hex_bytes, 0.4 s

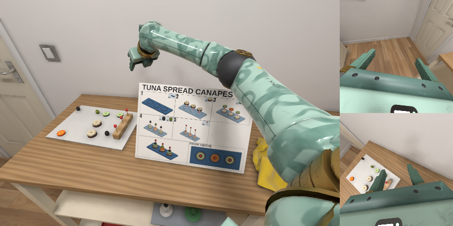R -138 262 677, -39 71 58, 83 -1 56, 58. L -589 213 -266, -81 43 40, 49 12 86, 110. Base. Head -38 38. Camera 538, 0 61 79, 100 0 0

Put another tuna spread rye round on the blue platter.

800800800800800800793800800800800800800000A59B78805800800
